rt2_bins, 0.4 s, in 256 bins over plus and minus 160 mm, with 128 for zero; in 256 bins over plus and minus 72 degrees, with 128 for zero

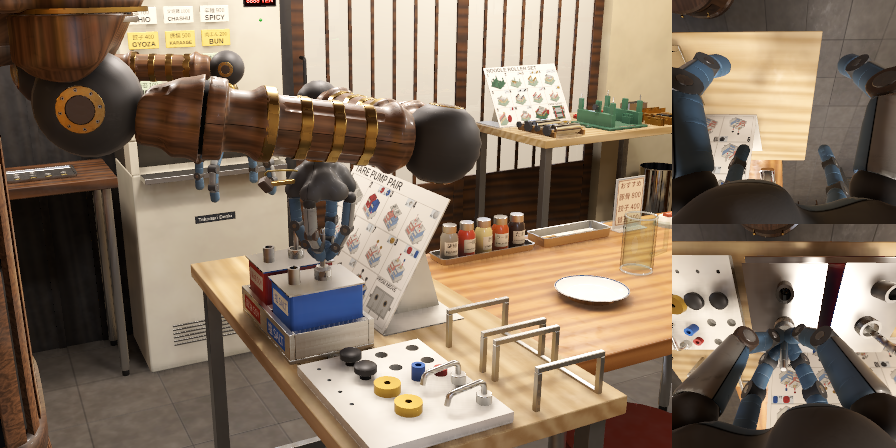R 521 91 167, 0 0 -100, 71 71 0, 3, tips 0 -11 179, 12 0 178, 0 12 179, -11 0 179. L 498 570 194, 1 -1 -100, -70 71 -1, 176, tips 0 98 179, 97 0 179, 0 -98 179, -98 0 179. Base. Camera -25 -1191 639, 39 87 -29, 91 -42 -2

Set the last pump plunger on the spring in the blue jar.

0 128 128 120 128 128 128 255 128 128 128 128 128 128 128 128 128 128 128 128 128 128 128 128 128 128 25 128 128 128 128 128 128 128 128 128 128 128 128 128 128 128
